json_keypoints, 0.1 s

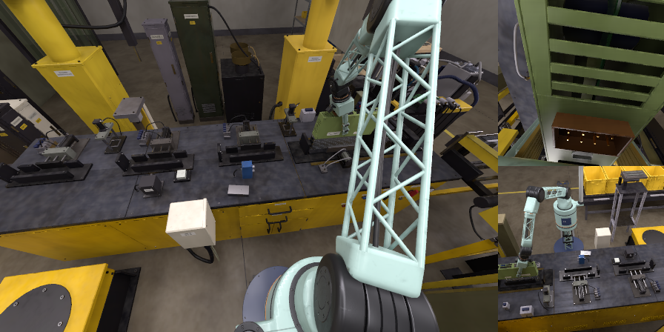R 862 -501 180, 0 -42 -91, 100 0 0, 59. Camera 55 201 898, 62 -8 -78, -12 -99 0
{"arm": {"points": [861.8, -450.1, 288.2, 822.3, -501.2, 179.6, 901.6, -500.8, 179.5]}}

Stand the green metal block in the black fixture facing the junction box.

{"arm": {"points": [858.8, -450.2, 288.1, 825.5, -501.5, 179.1, 895.1, -501.2, 179.9]}}
